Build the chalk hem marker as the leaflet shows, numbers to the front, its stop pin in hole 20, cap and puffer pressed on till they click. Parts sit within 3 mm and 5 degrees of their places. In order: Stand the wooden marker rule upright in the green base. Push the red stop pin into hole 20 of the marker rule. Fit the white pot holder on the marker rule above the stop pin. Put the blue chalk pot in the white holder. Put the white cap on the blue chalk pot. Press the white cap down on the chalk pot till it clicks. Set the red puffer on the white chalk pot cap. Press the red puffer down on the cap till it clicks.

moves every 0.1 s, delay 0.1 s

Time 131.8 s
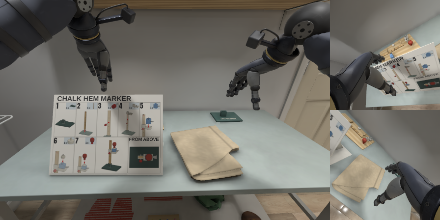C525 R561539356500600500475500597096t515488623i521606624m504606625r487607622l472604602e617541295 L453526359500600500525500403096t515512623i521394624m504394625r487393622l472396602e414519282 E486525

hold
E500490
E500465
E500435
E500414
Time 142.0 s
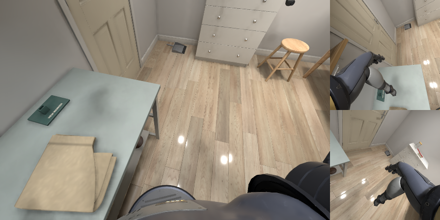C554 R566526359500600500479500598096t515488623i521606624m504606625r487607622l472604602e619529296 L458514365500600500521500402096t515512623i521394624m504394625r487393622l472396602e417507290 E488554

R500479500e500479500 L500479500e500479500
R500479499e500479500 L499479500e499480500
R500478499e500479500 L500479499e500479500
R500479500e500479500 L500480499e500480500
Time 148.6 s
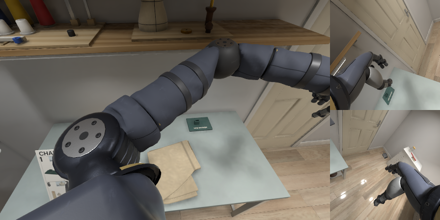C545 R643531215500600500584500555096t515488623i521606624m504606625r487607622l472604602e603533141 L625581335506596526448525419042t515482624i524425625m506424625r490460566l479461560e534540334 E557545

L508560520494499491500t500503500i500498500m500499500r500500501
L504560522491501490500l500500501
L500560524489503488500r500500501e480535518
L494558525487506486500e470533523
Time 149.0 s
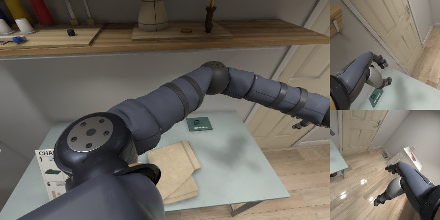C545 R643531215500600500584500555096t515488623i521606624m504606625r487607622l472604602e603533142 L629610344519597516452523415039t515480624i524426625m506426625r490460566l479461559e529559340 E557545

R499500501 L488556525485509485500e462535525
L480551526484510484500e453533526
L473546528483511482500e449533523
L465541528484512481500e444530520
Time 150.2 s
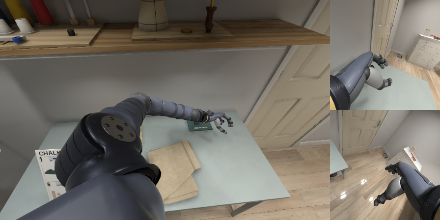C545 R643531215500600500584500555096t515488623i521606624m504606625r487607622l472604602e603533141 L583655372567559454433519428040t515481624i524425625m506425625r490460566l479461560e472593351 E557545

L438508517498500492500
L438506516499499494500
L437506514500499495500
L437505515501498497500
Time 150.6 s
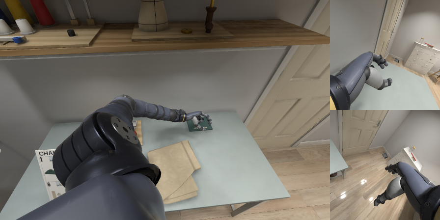C545 R643532215500600500584500555096t515488623i521606624m504606625r487607622l472604602e603533141 L556658379573549452436525427041t515481624i524425625m506425625r490460566l479461560e457593349 E557545

L437506514501496498500
L440505512501495499500
L443504511501496499500
L453503509501496500500
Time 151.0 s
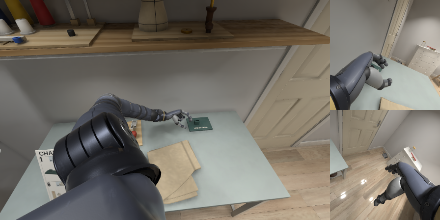C545 R643532215500600500584500555096t515488623i521606624m504606625r487607622l472604602e603533141 L529660385577547457441528424041t515481624i524425625m506425625r490460566l479461560e444590346 E557545

L467503506501497500500
L481502503
hold
L499500500500500501500
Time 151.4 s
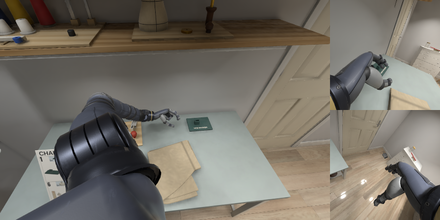C545 R643531215500600500584500555096t515488623i521606624m504606625r487607622l472604602e603533141 L514661388579548461444530422041t515481624i524425625m506425625r490460566l479461560e439588345 E557545

hold
hold
L492502504500497499500
L483505509499494498500
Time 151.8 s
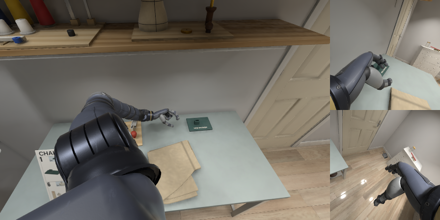C545 R643532215500600500584500555096t515488623i521606624m504606625r487607622l472604602e603533141 L513661388579548461444529422041t515481624i524425625m506425625r490460566l479461560e439588345 E557545

L469507516499490498500
L457508522500487498500
L448508524502484500500
L445506524504482503500
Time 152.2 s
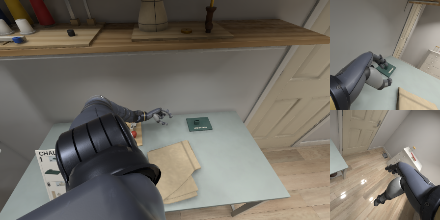C545 R643532215500600500584500555096t515488623i521606624m504606625r487607622l472604602e603533141 L501664395584546472456530415041t515481624i524425625m506425625r490460566l479461560e437591342 E557545

L443505523505481507500
L442505521506482510500
L441505517506484513500
L441507513505485515500
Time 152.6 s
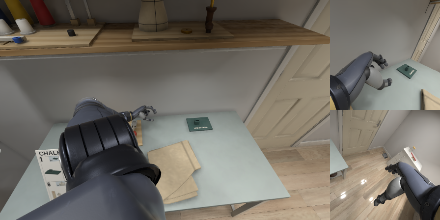C545 R643531215500600500584500555096t515488623i521606624m504606625r487607622l472604602e603533141 L476667406584555499477533409041t515481624i524425625m506425625r490460566l479461560e430589339 E557545

L441509509504486516500e488486499
L441512505502488517500
L441513502500489518500
L442515497498489518500
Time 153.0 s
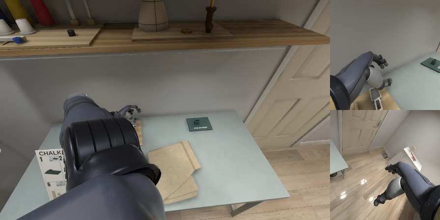C545 R643532215500600500584500555096t515488623i521606624m504606625r487607622l472604602e603533141 L450671411567572518488535407041t515481624i524425625m506425625r490460566l479461560e424583338 E557545

L443516491495490518500
L444516487492490519500
L447515482490489519500
L451513478488488518500
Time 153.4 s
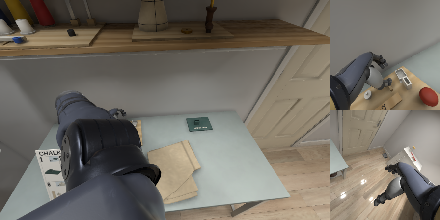C545 R643532215500600500584500555096t515488623i521606624m504606625r487607622l472604602e603533141 L424678407542588520494525403041t515481624i524425625m506425625r490460566l479461560e421578337 E557545

L457511475487487516500
L464510475486488514500
L475510479489490511500
L485510486493493508500
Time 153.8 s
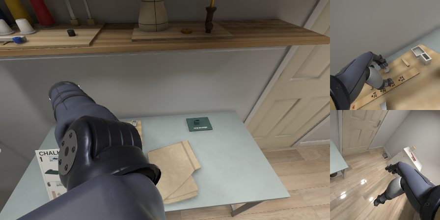C545 R643532215500600500584500555096t515488623i521606624m504606625r487607622l472604602e603533141 L404684396518598508508506401041t515481624i524425625m506425625r490460566l479461560e420571339 E557545

L493509492496496504500
L498507498
hold
L500501500
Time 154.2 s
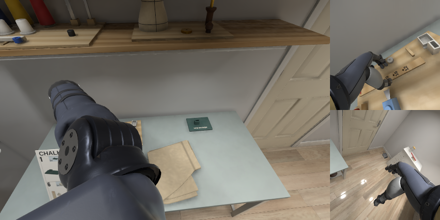C545 R643532215500600500584500555096t515488623i521606624m504606625r487607622l472604602e603533141 L400688392510599502515500401041t515481624i524425625m506425625r490460566l479461560e419571338 E557545

hold
hold
L500502499
L501504499
L501508498
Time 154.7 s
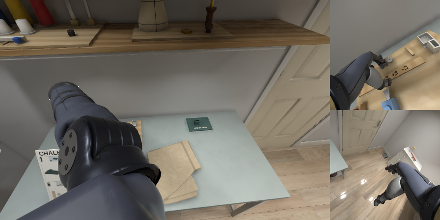C545 R643532215500600500584500555096t515488623i521606624m504606625r487607622l472604602e603533141 L400689392510599502515500401041t515481624i524425625m506425625r490460566l479461560e419572338 E557545

L501511497499499500500
L500514497
L500514499
L500511499
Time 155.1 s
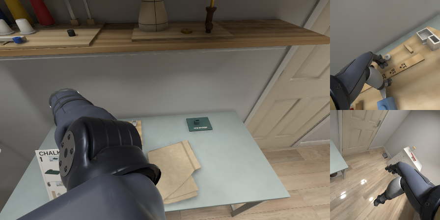C545 R643532215500600500584500555096t515488623i521606624m504606625r487607622l472604602e603533141 L400694391510599501516499401041t515481624i524425625m506425625r490460566l479461560e419576336 E557545

L500506500
hold
hold
hold
Lt500491500i500508500m500508500
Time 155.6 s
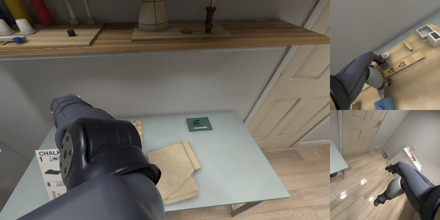C545 R643532215500600500584500555096t515488623i521606624m504606625r487607622l472604602e603533141 L400696391510599501516500401041t515481624i524425625m506425625r490460566l479461560e418580334 E557545

Lt500488500i500512500m500511500
Lt500488500i500512500m500511500
Lt500499500i500501500m501500500
Lt501488496i499505498m500504498r500500498l500500498
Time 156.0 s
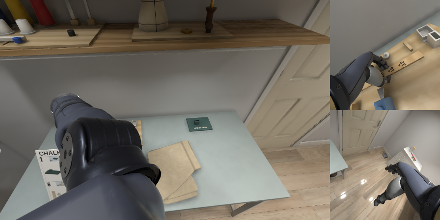C545 R643532215500600500584500555096t515488623i521606624m504606625r487607622l472604602e603533141 L400696391510599501516500401021t515472625i524436626m506435625r490460566l479461560e418580334 E557545

Lt502475490i498511495m500510495r500500497
Lt503468486i498517494m499515493r500500497l501500497
Lt503471488r500500497
L500498500i498518494m499516494r500500497l501499498
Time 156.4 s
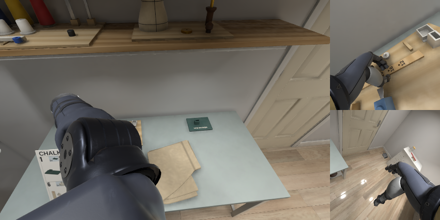C545 R643532215500600500584500555096t515488623i521606624m504606625r487607622l472604602e603533141 L400696391510599501516500401018t515468623i524435625m506435624r490460563l479461557e419580334 E557545

L500496500r500500497l501500498
L501490501501500500500t504470487i497517494r500500497l500500498
L502483503502501499500
L506476509505504498500r500499497l500500498
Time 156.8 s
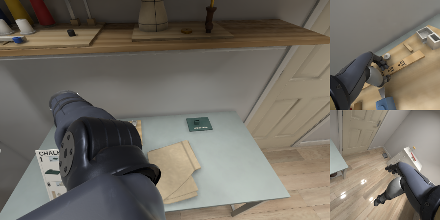C545 R643532215500600500584500555096t515488623i521606624m504606625r487607622l472604602e603533141 L400692392511599503516501401018t515469623i524436625m506436625r490460560l479460554e418576336 E557545

L511474515509507496500
L520476523514509494500l500499498
L530481529517509493500
L540486531517508494500r499499499e504509502
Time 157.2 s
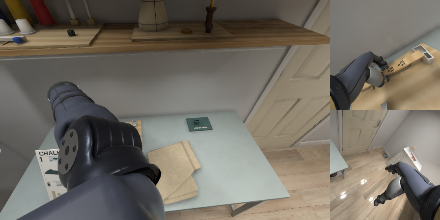C545 R643532215500600500584500555096t515488623i521606624m504606625r487607622l472604602e603533141 L407683400518597517506516401018t515469623i523436625m506436625r490459557l479460552e419571338 E557545

L548490528515507496500
L555494521512505499500m499515493r500499499l500499499
L560497513509504501500
L562498506506505502500
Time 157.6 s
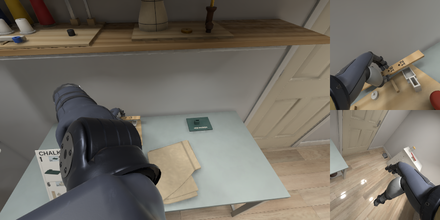C545 R643531215500600500584500555096t515488623i521606624m504606625r487607622l472604602e603533141 L429679411524591534498535406018t515469624i523436625m506436625r490458556l478459551e421574339 E557545

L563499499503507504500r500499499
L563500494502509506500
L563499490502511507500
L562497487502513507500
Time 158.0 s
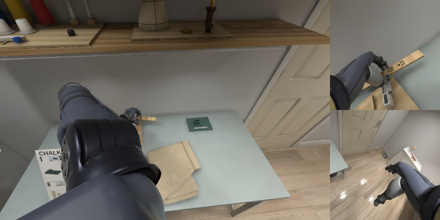C545 R643531215500600500584500555096t515488623i521606624m504606625r487607622l472604602e603533141 L456678411521591536485539409018t515469624i523436625m506436625r490457556l478458551e424574341 E557545

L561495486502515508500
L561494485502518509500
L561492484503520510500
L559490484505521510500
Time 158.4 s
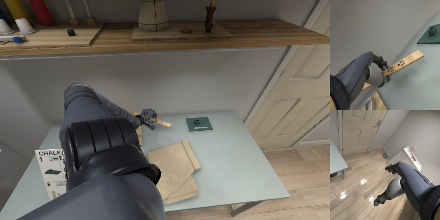C545 R643531215500600500584500555096t515488623i521606624m504606625r487607622l472604602e603533141 L482676405518592534460539417018t515469624i523436625m506436625r490457556l478458551e427576343 E557545

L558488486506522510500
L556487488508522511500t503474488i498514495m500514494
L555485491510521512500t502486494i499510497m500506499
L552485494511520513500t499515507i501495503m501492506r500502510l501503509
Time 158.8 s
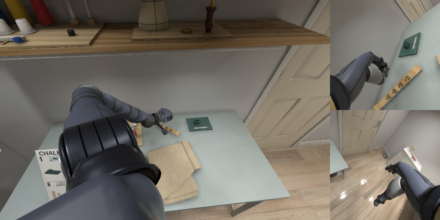C545 R643531215500600500584500555096t515488623i521606624m504606625r487607622l472604602e603533142 L507671400514591539430537438000t516451618i522444623m506448620r490457556l478458551e431578345 E557545

L544486497511516511500t499506503i501498501m500496503l501503508
L523492499507509506500t498513505i501496502m501493504r500501505l500501504
L506497500t499508502r500500502l500500502
Lr500500502
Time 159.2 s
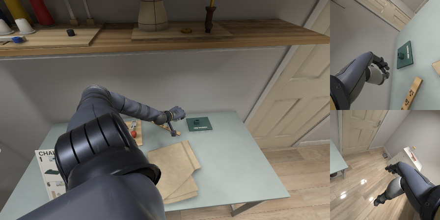C545 R643532215500600500584500555096t515488623i521606624m504606625r487607622l472604602e603533141 L521666399510588547416533457005t515462623i524441625m506442625r490459564l478461558e437581347 E557545

L499500501500500500500m500499500
hold
L500500500
hold
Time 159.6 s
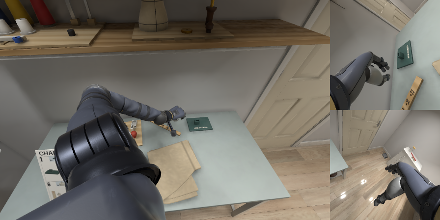C545 R643531215500600500584500555096t515488623i521606624m504606625r487607622l472604602e603533141 L522666400510588547416533457011t515466624i524440626m506440625r490459566l479461559e437581347 E557545

hold
hold
L495501502499501498500t500509500i500492500m500491500
L490502504499501497500t500515500i500485500m500485500
L484503506499501495500
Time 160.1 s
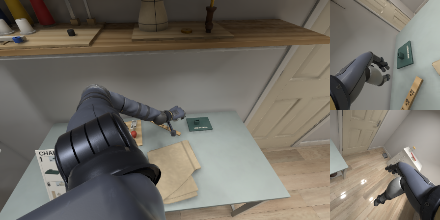C545 R643531215500600500584500555096t515488623i521606624m504606625r487607622l472604602e603533142 L521666400512588547416534458015t515468624i524438626m506438625r490459566l479461559e436581347 E557545

L479504507500502493500
L475506508500501492500
L475508507500500491500
L478510508498500492500
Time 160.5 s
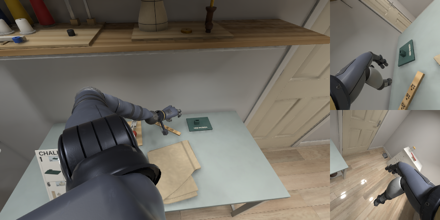C545 R643531215500600500584500555096t515488623i521606624m504606625r487607622l472604602e603533142 L511669403522586546419542459041t515481624i524425626m506425625r490459566l479461559e431583343 E557545

L482511508495501493500
L486512508492501494500
L489513508490502496500
L490513508488502497500
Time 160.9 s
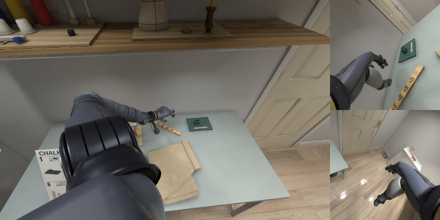C545 R643531215500600500584500555096t515488623i521606624m504606625r487607622l472604602e603533142 L505673406530587540423547457041t515481624i524425626m506425625r490459566l479461559e431584342 E557545

L490512508486501498500
L490513508484499500500
L491514509483497502500
L492514508483493505500
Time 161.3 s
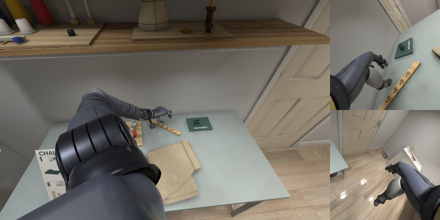C545 R643531215500600500584500555096t515488623i521606624m504606625r487607622l472604602e603533141 L500679409533592522423540449041t515481624i524425626m506425625r490459566l479461559e437584346 E557545

L493513507483489508500
L494510505486484511500
L496506503490481513500
L498505500494482514500
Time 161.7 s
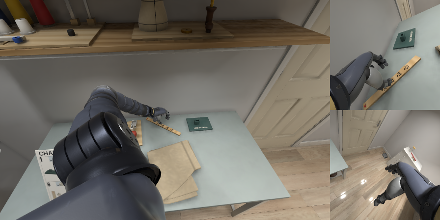C545 R643531215500600500584500555096t515488623i521606624m504606625r487607622l472604602e603533141 L497685411521598504430518431041t515481624i524425626m506425625r490459566l479461559e443583349 E557545

L500506499497484513500
L501509498499488510500
L501513498499493507500
L501513500500497503500
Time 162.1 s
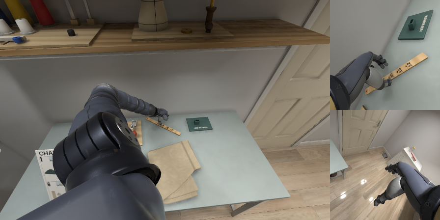C545 R643531215500600500584500555096t515488623i521606624m504606625r487607622l472604602e603533142 L496688411503600500447502416041t515481624i524425626m506425625r490459566l479461559e444582350 E557545

L500509501
L499505499
L499501500
L500500500
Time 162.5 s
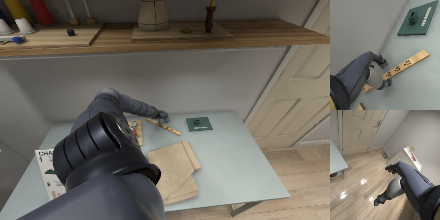C545 R643531215500600500584500555096t515488623i521606624m504606625r487607622l472604602e603533141 L495692411500600500449500414041t515481624i524425626m506425625r490459566l479461559e446586349 E557545

hold
L501501500
L500504500
L500508500
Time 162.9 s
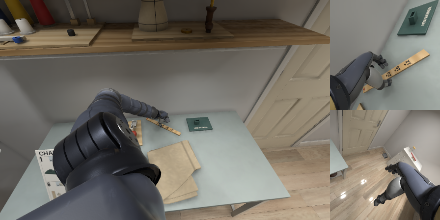C545 R643531215500600500584500555096t515488623i521606624m504606625r487607622l472604602e603533141 L496692411500600500449500414041t515481624i524425626m506425625r490459566l479461559e446586349 E557545

L500512500
L500513501
L500510501
L500505501
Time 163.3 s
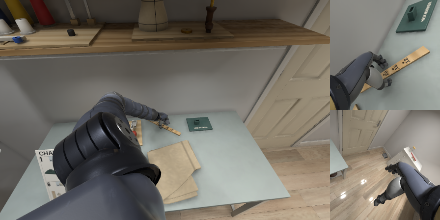C545 R643531215500600500584500555096t515488623i521606624m504606625r487607622l472604602e603533141 L496697411500600500449500414041t515481624i524425626m506425625r490459566l479461559e449590349 E557545

hold
L499501500
hold
hold
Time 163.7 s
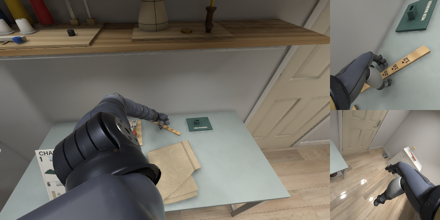C545 R643531215500600500584500555096t515488623i521606624m504606625r487607622l472604602e603533142 L496698411500600500449500414041t515481624i524425626m506425625r490459566l479461559e450591348 E557545

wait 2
Lt500491500i500509500m500508500
Lt500488500i500513500m500512500
Lt500489500i500514499m500512500
L500501499t500492500i499507499m500505500
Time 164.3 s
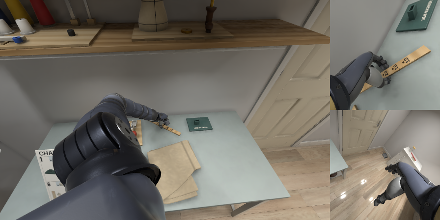C545 R643531215500600500584500555096t515488623i521606624m504606625r487607622l472604602e603533142 L496698411500600500449501414023t515473624i524434626m506434625r490459566l479461559e450591348 E557545

Lt501497499m500502499
Lt502483494i498509497m499508496r500500498l500499498
Lt504472488i498516494m499515493r500500497l501500497
Lt504468486i497518493m499516492l501500497
L500498500i497518493m499517492r500500497l501499497
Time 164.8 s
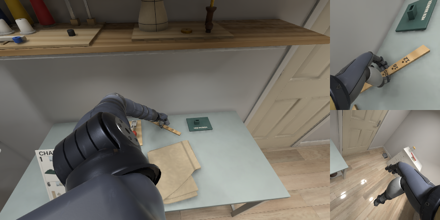C545 R643531215500600500584500555096t515488623i521606624m504606625r487607622l472604602e603533142 L495698411500600500449500414018t515470624i524436625m506436625r490459564l479461558e450591348 E557545

L500492500t504469487r500500497l501500498
L502482500500500501500l500500498
L507473498501501503500m500516493r500500497l500500498
L515466495503502507500
